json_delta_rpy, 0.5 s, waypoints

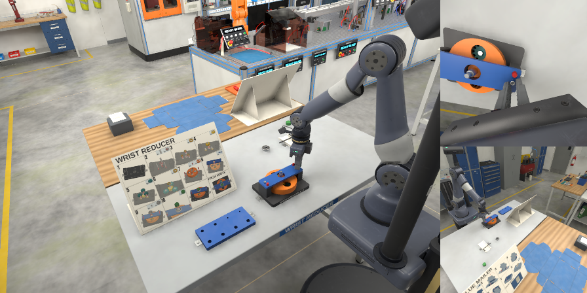R 387 106 84, 0 -1 -100, 53 -85 0, 14. Base. Camera -297 797 834, 74 -37 -56, -49 -87 -8

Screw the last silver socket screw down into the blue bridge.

{"arm": {"position": {"x": 1.5, "y": -1.3, "z": -0.7}, "rotation": {"roll": 0.1, "pitch": 0.1, "yaw": 15.7}, "grip": 0.00}}
